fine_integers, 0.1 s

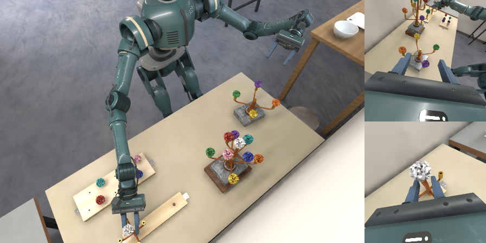R 647 -698 99, 70 -49 -52, -58 -82 -1, 30. L 538 208 270, 14 -86 -49, -99 -16 1, 70. Base. Camera 834 -591 945, -42 33 -85, 65 76 -3
64722,-69770,9947,23877,-7633,13500,2970,53754,20828,27046,17223,-14572,10054,7000,0,0,0

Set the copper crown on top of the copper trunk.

64706,-69773,9957,23874,-7641,13495,0,53782,20822,27023,17226,-14570,10046,7000,7,-5,0
